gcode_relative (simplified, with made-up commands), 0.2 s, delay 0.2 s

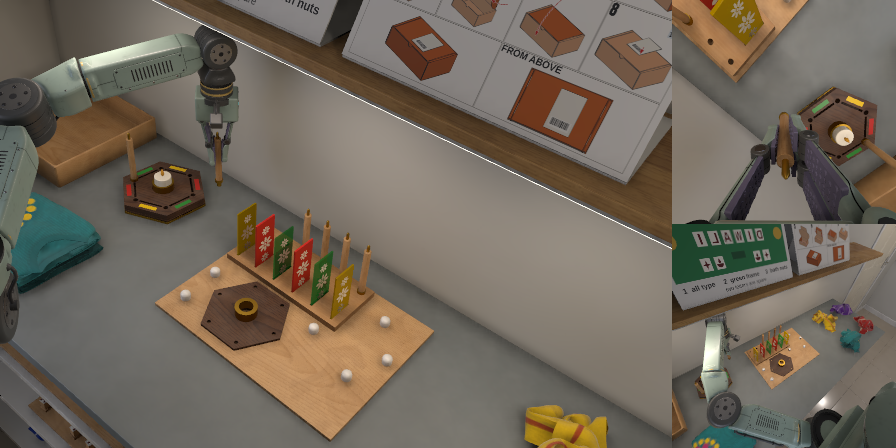R 812 84 162, 0 -1 -100, -69 72 0, 11. Base. Camera -28 -775 1025, 63 41 -66, 61 -79 9

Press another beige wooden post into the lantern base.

G91 G1 X-0.7 Y49.7 Z0.0 A0.0 B0.1 C2.7 S0.1
